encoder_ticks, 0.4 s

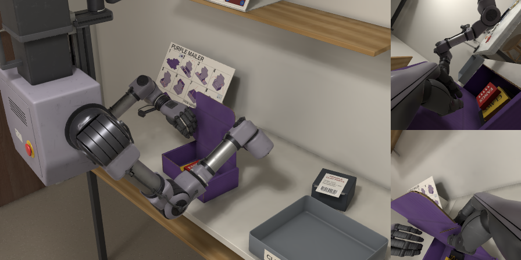R joints 30 -6 91 52 -83 28, 594 -20 948, -26 88 -41, 97 23 -11, 4, tips 13 28 124, 20 46 124, 5 47 125, -11 51 120, -28 48 109. L joints 19 16 102 83 -88 -72, 523 139 901, 28 -51 -81, 5 85 -52, 3, tips 15 -38 125, 21 -56 125, 5 -56 125, -12 -56 122, -30 -57 109. Torso joints 561. Base. Camera -406 -1243 1872, 50 71 -50, 81 -58 -2
2384,1985,3084,2643,1104,2364,4,13,28,124,20,46,124,5,47,125,-11,51,120,-28,48,109,2270,2226,3214,2987,1051,1233,3,15,-38,125,21,-56,125,5,-56,125,-12,-56,122,-30,-57,109,561,0,0,2048

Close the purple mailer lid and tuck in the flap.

2384,1986,3082,2644,1104,2363,0,13,45,119,19,37,120,5,37,119,-11,51,120,-28,49,109,2344,2420,2930,3383,1056,1164,3,15,-38,125,21,-56,125,5,-56,125,-11,-56,122,-30,-57,109,561,0,0,2048
